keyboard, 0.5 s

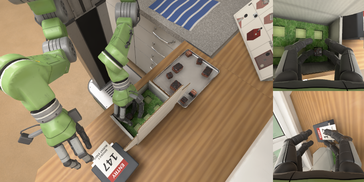R -169 464 22, 30 79 -54, -38 61 69, 32, tips 18 -24 146, 18 24 147, -18 24 147, -18 -24 147. L -43 609 165, 17 84 -51, -69 -27 -67, 32, tips 18 24 147, 18 -24 147, -18 -21 145, -18 20 145. Base. Camera 652, -4 91 42, 100 4 0

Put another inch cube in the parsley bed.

L> r22 middle 0 -2 1 ring 0 3 1
